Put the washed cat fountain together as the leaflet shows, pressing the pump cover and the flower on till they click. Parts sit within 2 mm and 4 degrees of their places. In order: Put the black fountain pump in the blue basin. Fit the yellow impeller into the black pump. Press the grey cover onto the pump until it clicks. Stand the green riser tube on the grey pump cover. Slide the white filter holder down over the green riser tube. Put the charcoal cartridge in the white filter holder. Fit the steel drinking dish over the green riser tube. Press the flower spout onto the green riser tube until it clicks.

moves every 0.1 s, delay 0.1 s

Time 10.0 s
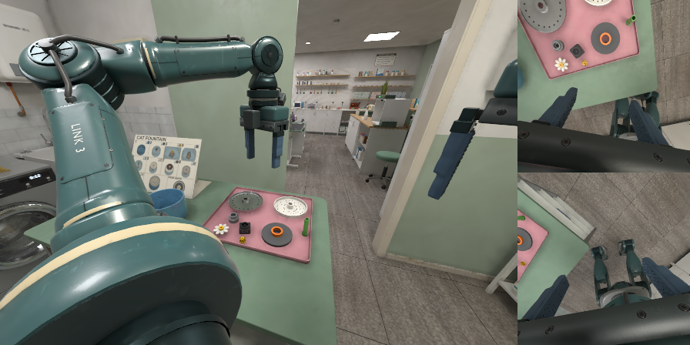C525 R558529285500600501559501419110e576487212 L499546356500600500572500431068e430500327 E554524

L489548516500489500500e491517509
L489547516500489500500e492517509
L489548516500489500500e494516509
L489548516501489500500e496515508
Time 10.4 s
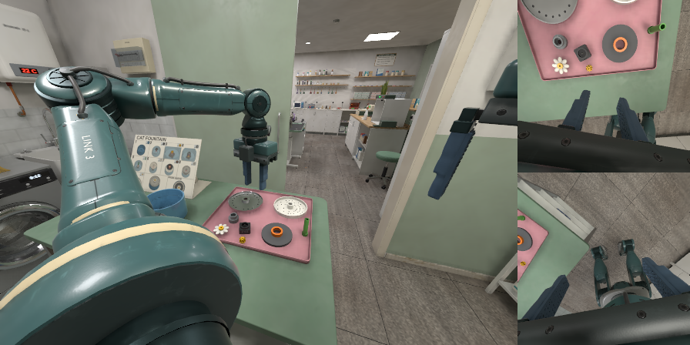C525 R558529285500600501559501419110e576487212 L494567363500600500583500444040e426508331 E554524

L488548517501489500500e498515509
L488546516500490500500e500514509
L489547515500490500500
L490547514500490500500
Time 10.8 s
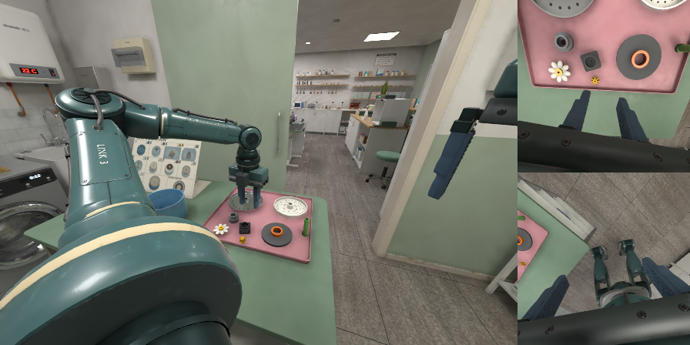C525 R558528285500600501559501419110e576487212 L489587370500600500591500458040e426514335 E554524

L491544513500491500500
L493536509501494500500
L496526505501496500500
L499513502
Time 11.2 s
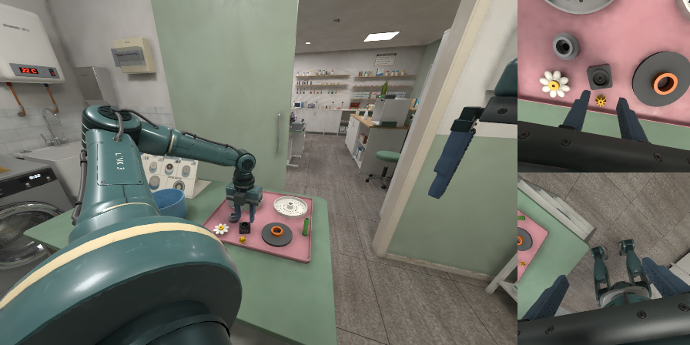C525 R558528285500600501559501419110e576487212 L486605375500600500595500469040e427521339 E554524

hold
L500500500
hold
L500501501
L499504508
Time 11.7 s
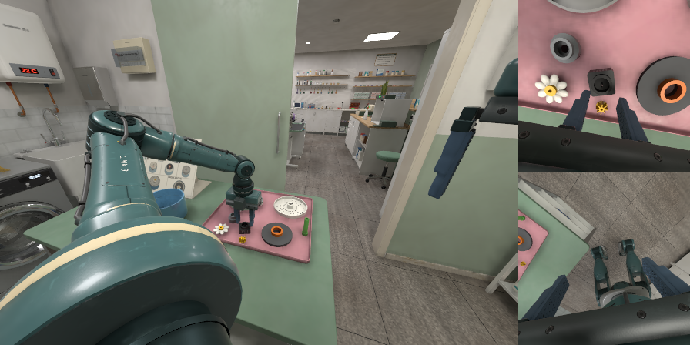C525 R558528285500600501559501419110e576487212 L485607375500600500595500470040e427522340 E554524

L498508514
L498511510
L500511504
L500510500e502504503
